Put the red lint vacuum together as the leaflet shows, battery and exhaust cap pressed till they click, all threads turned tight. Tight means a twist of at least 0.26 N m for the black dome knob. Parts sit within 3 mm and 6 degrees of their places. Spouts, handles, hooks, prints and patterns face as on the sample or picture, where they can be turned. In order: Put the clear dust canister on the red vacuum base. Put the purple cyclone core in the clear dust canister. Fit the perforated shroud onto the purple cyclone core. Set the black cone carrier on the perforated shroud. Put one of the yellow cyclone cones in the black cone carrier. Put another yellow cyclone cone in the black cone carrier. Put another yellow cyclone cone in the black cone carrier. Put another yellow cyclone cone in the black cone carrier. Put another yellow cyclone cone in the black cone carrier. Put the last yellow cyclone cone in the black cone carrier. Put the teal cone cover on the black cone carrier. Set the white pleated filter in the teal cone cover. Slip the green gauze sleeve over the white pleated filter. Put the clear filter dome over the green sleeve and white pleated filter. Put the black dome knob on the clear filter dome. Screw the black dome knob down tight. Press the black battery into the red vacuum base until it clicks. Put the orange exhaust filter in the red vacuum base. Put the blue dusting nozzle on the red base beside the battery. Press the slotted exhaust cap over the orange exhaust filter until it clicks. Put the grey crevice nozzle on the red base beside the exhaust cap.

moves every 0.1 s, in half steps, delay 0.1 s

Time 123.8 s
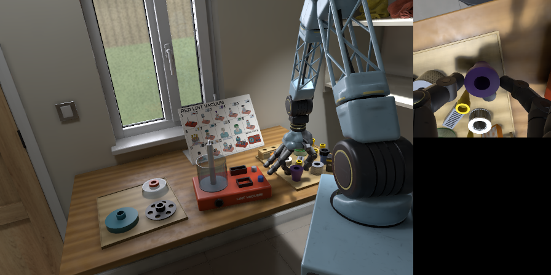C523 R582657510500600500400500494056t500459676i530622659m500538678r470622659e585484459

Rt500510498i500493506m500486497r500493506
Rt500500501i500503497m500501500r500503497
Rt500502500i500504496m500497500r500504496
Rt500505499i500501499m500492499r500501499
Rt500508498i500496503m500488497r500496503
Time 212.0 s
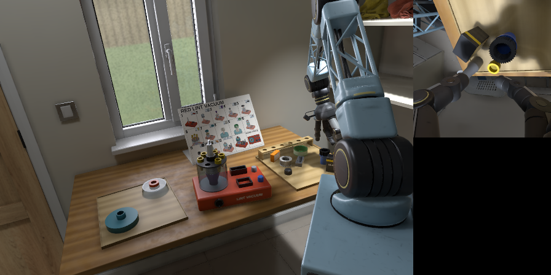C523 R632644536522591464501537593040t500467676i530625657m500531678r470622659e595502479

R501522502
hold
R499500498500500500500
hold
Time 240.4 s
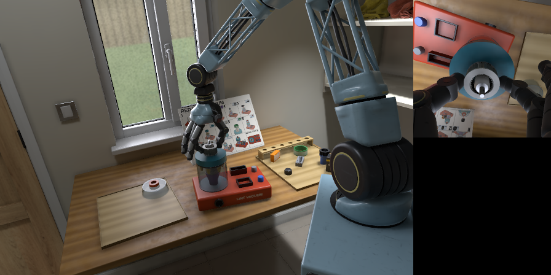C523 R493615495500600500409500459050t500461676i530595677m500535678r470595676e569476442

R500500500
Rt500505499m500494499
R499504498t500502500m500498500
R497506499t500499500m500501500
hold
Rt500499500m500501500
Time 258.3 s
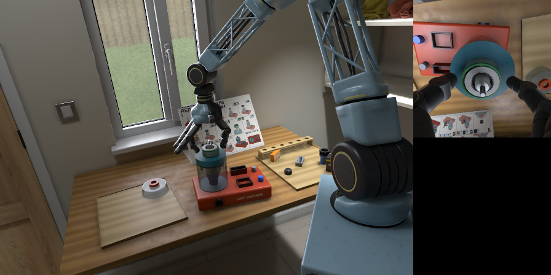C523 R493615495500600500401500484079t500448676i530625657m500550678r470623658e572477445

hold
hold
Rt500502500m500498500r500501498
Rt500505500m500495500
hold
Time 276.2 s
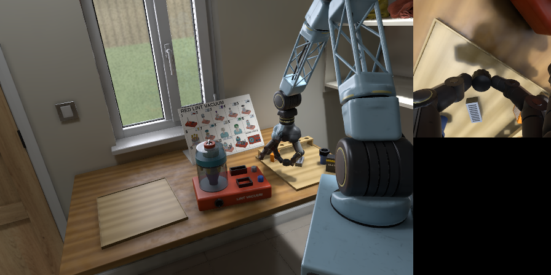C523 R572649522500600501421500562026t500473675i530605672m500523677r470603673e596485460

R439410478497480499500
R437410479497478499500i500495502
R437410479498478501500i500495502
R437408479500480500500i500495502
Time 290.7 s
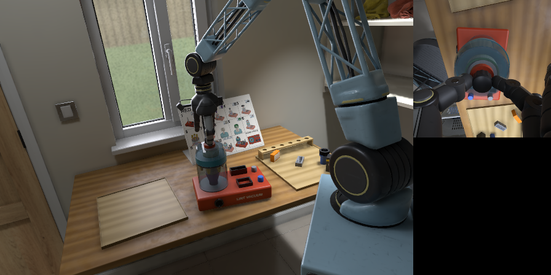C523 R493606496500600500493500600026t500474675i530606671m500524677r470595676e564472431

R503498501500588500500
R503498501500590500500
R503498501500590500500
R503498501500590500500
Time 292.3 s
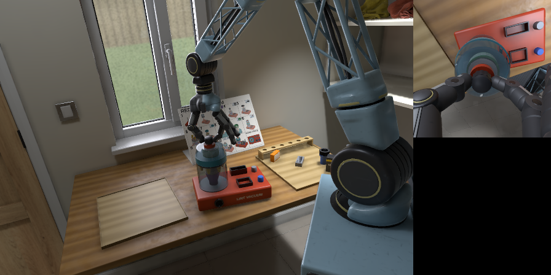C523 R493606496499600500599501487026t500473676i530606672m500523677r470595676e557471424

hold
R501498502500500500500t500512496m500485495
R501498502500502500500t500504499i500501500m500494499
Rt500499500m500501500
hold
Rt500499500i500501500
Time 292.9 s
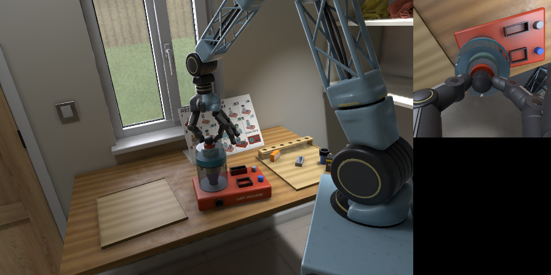C523 R493606496499600500599501486028t500472676i530606672m500524678r470595676e557471424

R502500499500494500500m500500499
R502500499502464499500t500498500i500499501m500502500
R500500500502430499500t500495500i500504497m500506500r500508496
R500500500500414500500t500494500i500512492r500517491
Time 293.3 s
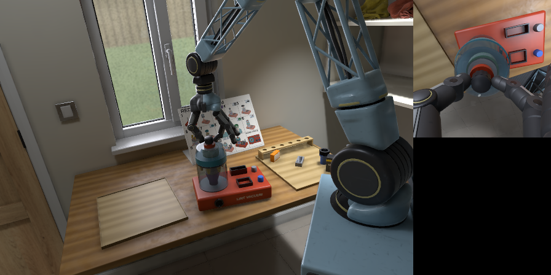C523 R493606496499600500600501496031t500471676i530606672m500525677r470595676e557471424

R500500500500410500500t500496500i500510493r500517491
R500500500500410500500t500499500i500515488r500516490
R500500500502410499500i500510492r500514489
R500500500502410499500i500509492r500511491
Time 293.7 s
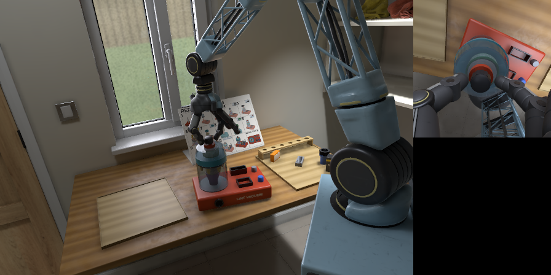C523 R493606496500600500582500557041t500466676i530616665m500531678r470612667e559471426

R499498498500410500500i500505496r500508493e517502515
R500498500500410500500i500504496
R503500501500410500500
R500500500500410500500
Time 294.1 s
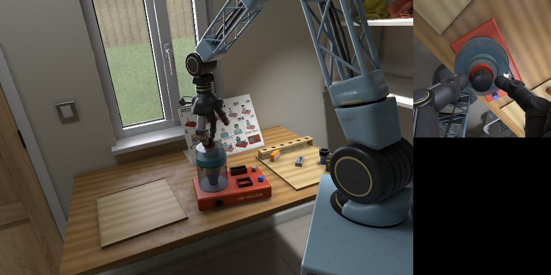C523 R493606496500600500523500597041t500466676i530623659m500531678r470624657e563471429

R499500498500410500500
R500500500500410500500
R500500500502410499500e516502517
R500500500502410499500
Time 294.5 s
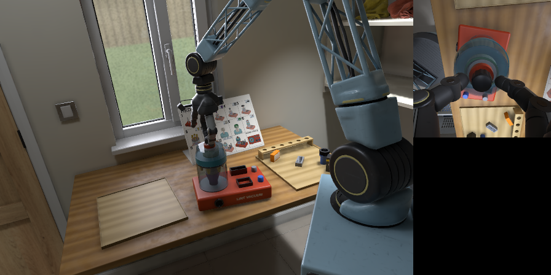C523 R493606496500600500466500594041t500466676i530625657m500531678r470624657e565472431

R502500499500410500500
R502500499500410500500
R500500500500410500500
R500500500502408499500
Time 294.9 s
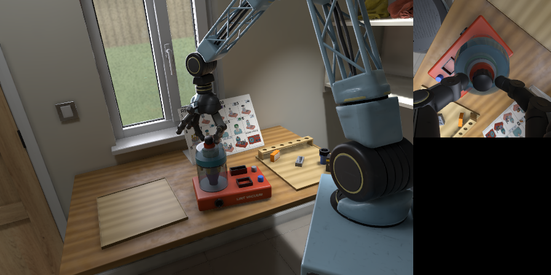C523 R493606496500600500415500553041t500466676i530625657m500531678r470624657e568472434

R500500500502408499500e520508522
R500500500500406500500
R501500502500406500500
R500500500500406500500
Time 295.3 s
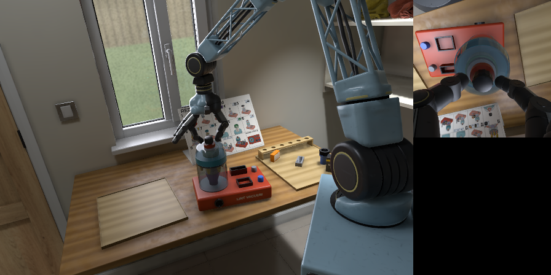C523 R494606496500600500402500480041t500466676i530625657m500531678r470624657e573474440

R499500498502406499500
R500500500502406499500
R500500500499406498500
R500500500499404498500e530516535
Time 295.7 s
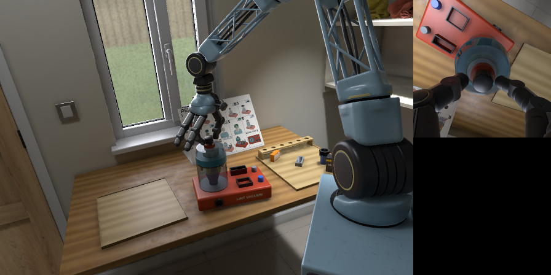C523 R493606496500600501437500423041t500466676i530625657m500531678r470624657e577475444

R500500500500402500500
R500500500500402500500t500501500
R500500500500402500500t500505500m500497501
R498500501500400500500t500508500m500493501
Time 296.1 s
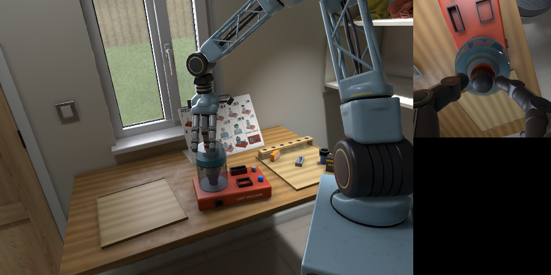C523 R493606496500600500503500400041t500467676i530625657m500531678r470624657e584479452

R500500500500420500500t500511500m500490501e532522536
R500500500500460500500t500506500m500494500
R499500498500490500500t500502499m500495498
Rt500507497i500495504m500487495r500496504
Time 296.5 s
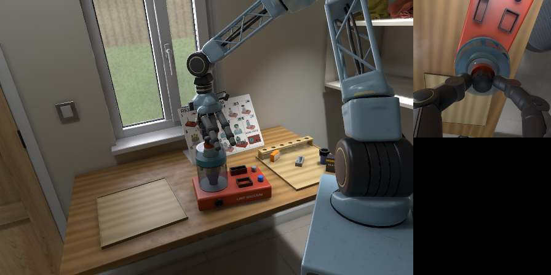C523 R493606496500600500546500411030t500473677i530625657m500526679r470624657e588482457

Rt500513495i500493506m500479492r500493506
R500500500500502500500t500515494i500493506m500477491r500493506
R500500500500504500500t500515495i500492506r500492506
R500500500500526500500i500492506r500492506
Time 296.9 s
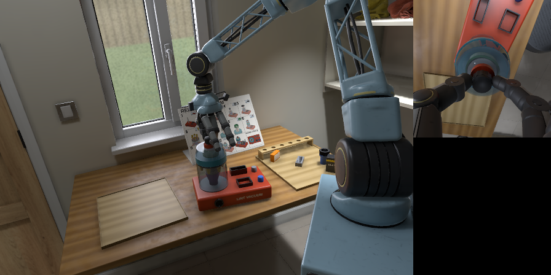C523 R493606496500600500546500411028t500473676i530619662m500525678r470619662e588482457

R500500500500564500500i500492506r500492506
R499500498500592500500i500492505r500492505
R500500500500600500500i500492505r500492505
R500500500500598500500i500492505r500492505
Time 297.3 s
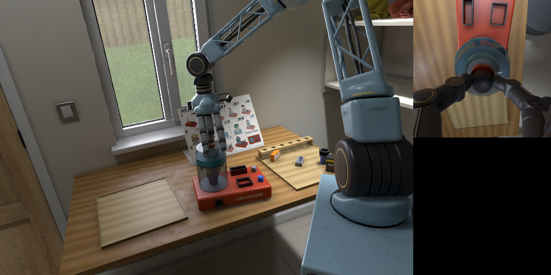C523 R493606496500600500499500400028t500474676i530609669m500525678r470608669e582478449

R500500500500598500500i500492505r500492505e474484470
R500500500500598500500i500492504r500493504
R499500503500596500500
R499500503500594500500
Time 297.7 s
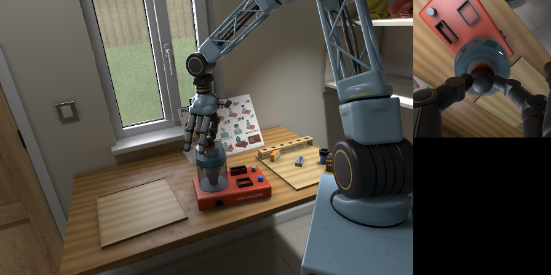C523 R493606496500600500441500419028t500474676i530600674m500525678r470601674e577476444

R501500502500594500500i500496501r500498501
R501500502500594500500
R501500502500594500500
R501500502500594500500e485496485
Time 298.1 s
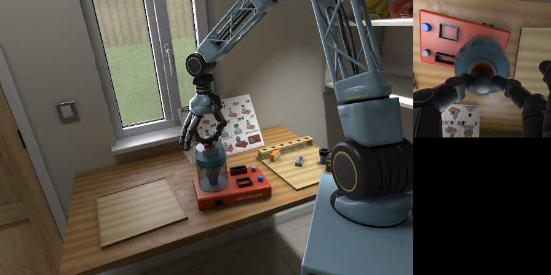C523 R493606495500600500403500475028t500474676i530595676m500525678r470598675e572473439

R502500504500594500500
R502500504500592500500
R502500504500592500500
R502500504500594500500
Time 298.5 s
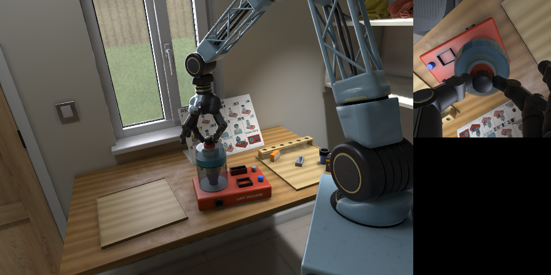C523 R493606495500600500409500541028t500474676i530594676m500525678r470598676e568473435

R502500504500592500500
R503500503500590500500
R503500503500590500500
R503500503500590500500e492498490
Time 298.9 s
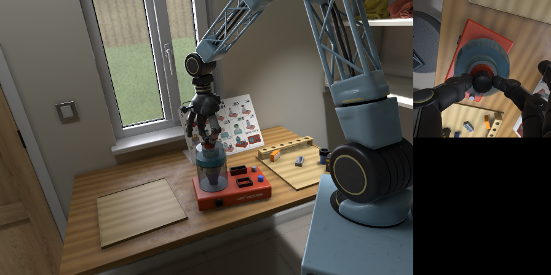C523 R493606495500600500454500589028t500474676i530594676m500525678r470598676e565472432

R503500503500590500500
R503500503500590500500
R503500503500590500500
R505500502500590500500
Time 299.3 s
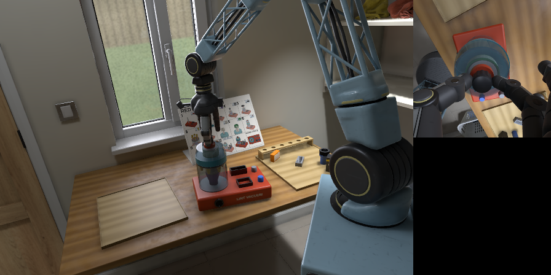C523 R493606496500600500517500598028t500474676i530594676m500525678r470598676e562471429

R505500502500590500500
R504500500500590500500
R504500500500590500500
R504500500497590499500e491500495
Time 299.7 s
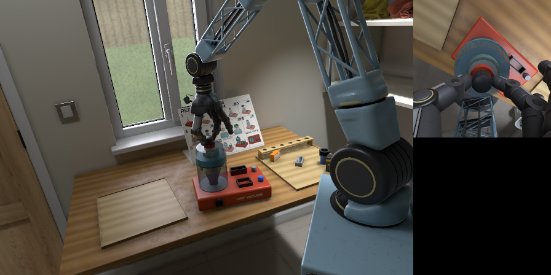C523 R493606496499600500579500561028t500473676i530594676m500524678r470598676e559471426

R503500501497588499500
R503500501500588500500
R502500499500582500500
R502500499500550500500
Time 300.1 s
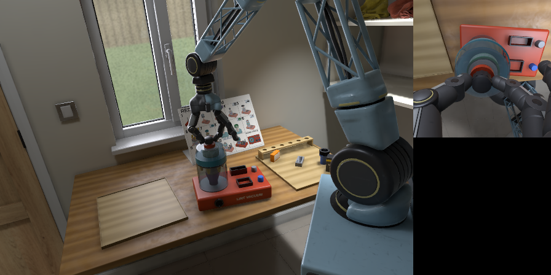C523 R493606496499600500600501509027t500473676i530594676m500524678r470598676e557471425

R503500501500518500500
hold
hold
R502498499499500498500t500511497m500485495
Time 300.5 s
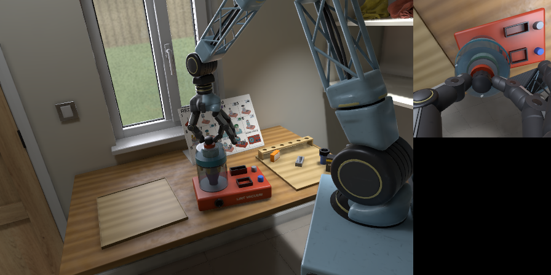C523 R493606496499600500599501486027t500473676i530594676m500524678r470598676e556471424

R502498499499502498500t500503499m500495499
R502500499500502500500t500499500m500501500
hold
Rm500501500
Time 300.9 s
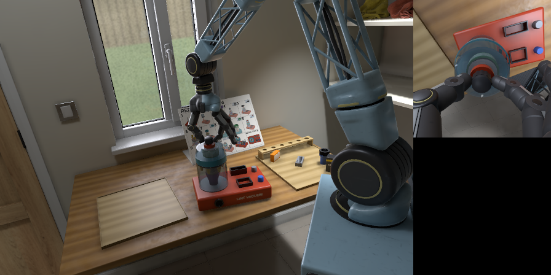C523 R493606496500600500599500485030t500472676i530594676m500525678r470598676e556471424

R500500500500494500500t500500499m500501500
R500500500500464500500t500497500i500504498m500504500r500503498
R500500500500430500500t500495500i500513494m500506500r500512493
R500500500500412500500t500495500i500520489m500505500r500516490
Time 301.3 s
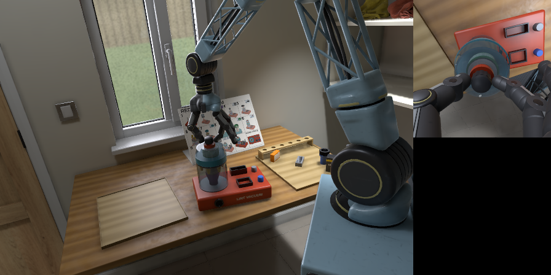C523 R493606496500600500600500495033t500470676i530594676m500527678r470598675e557471424

R500500500500410500500t500497500i500522487r500516490e515500515
R500500500502410499500t500499500i500517488r500516489
R500500500502410499500t500501500i500511492r500512491
R500500500500410500500i500506495r500508493
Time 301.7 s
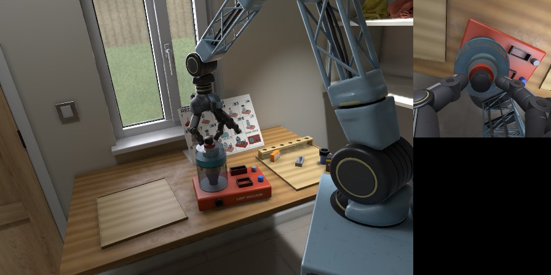C523 R493606496500600500578500562042t500466676i530619661m500531678r470618662e560471427

R500500500500410500500i500504497
R503500501500410500500
R502498499500410500500i500502498r500505496e517502515
R499498498500410500500i500501499r500505496
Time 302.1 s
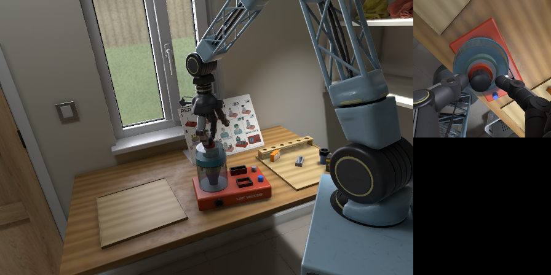C523 R493606496500600500532500595041t500467676i530624658m500532678r470620661e561471428

R500500500500410500500
R500500500500410500500
R500500500502410499500
R500500500502410499500
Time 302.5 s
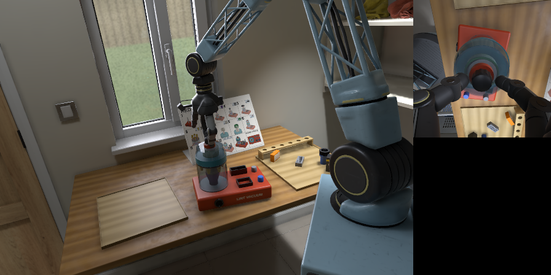C523 R493606496500600500467500594041t500467676i530625657m500532678r470625657e564472431

R500500500500410500500e518504518
R500500500500410500500
R503500501500410500500
R499500498500408500500
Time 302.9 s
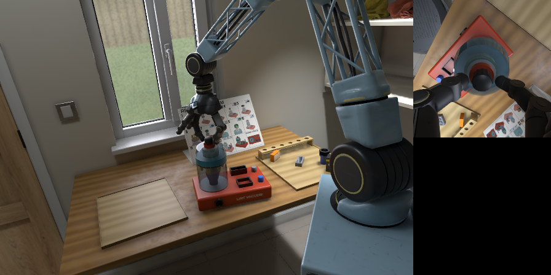C523 R493606496500600500412500547041t500467676i530625657m500532678r470625657e568472435

R499500498500406500500
R500500500502406499500e520506522
R500500500502406499500
R500500500500406500500
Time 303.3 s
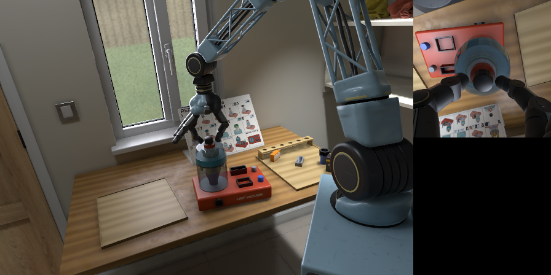C523 R493606496500600500401500490041t500467676i530625657m500532678r470625657e571473438

R500500500500406500500
R500500500500406500500
R500500500502404499500e528512530
R500500500502404499500
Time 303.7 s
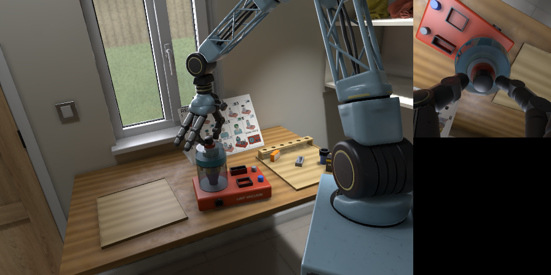C523 R493606496500600500430500429041t500467676i530625657m500532678r470625657e576475442

R500500500500404500500
R499500498500402500500t500501500m500499500
R500500500500402500500t500505500m500495500
R500500500500402500500t500508500m500492500
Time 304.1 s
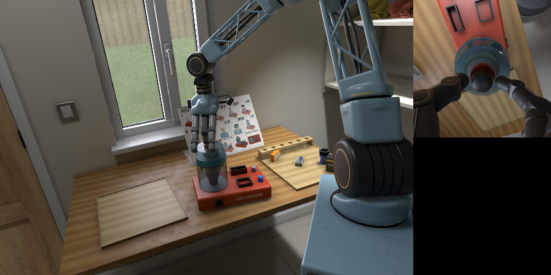C523 R493606496500600500502500400041t500467676i530625657m500531678r470625657e584479451

R500500500500420500500t500511500m500489500
R500500500500458500500t500503499i500499500m500496499r500499501
R500500500t500506498i500497503m500490497r500497503
Rt500511496i500493506m500482493r500493506
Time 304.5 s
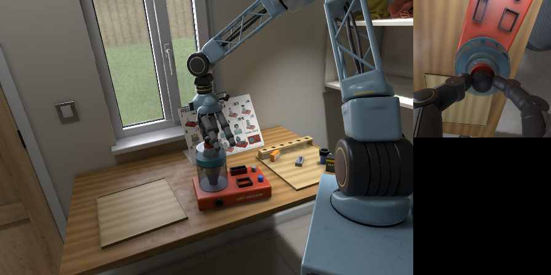C523 R493606496499600500546500411028t500473676i530624657m500525679r470625657e587481456

Rt500515495i500492506m500478492r500492507
Ri500492507m500479492r500492507
R500500500502504499500t500515495i500492506m500478492r500492506
R500500500500522500500r500492506e495496493
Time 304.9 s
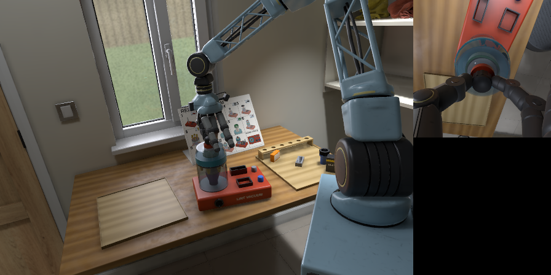C523 R493606496499600500545500411026t500474676i530614666m500524678r470617663e587481456

R500500500500560500500i500496503r500493505
R500500500500590500500i500497502r500494504
R500500500500600500500r500497502
R500500500500598500500
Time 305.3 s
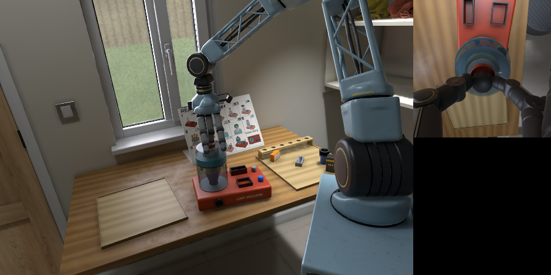C523 R493606496500600500500500400025t500475676i530609670m500524678r470608670e581478449

R500500500500598500500i500498501r500498501e472486470
R500500500500598500500
R501500502498596501500i500498501
R501500502500594500500i500497502r500497502
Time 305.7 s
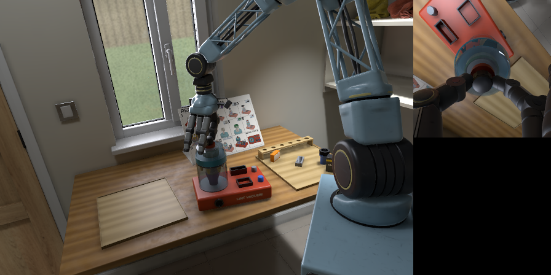C523 R493606496500600500442500419025t500475676i530607671m500524678r470606671e577475444

R501500502500594500500
R501500502500594500500
R501500502500594500500
R501500502500594500500t500513495r500501499
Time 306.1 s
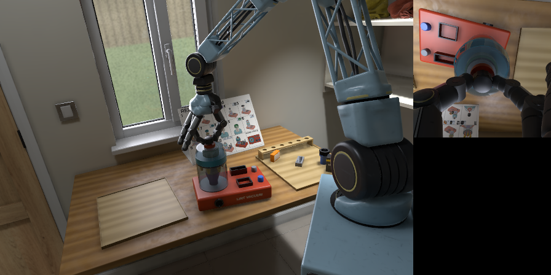C523 R493606496500600500403500474025t500475675i530604673m500524678r470603673e572473439

R501500502500594500500e486496486
R502500504500594500500
R502500504500592500500i500501499m500477491r500498501
R502500504500592500500
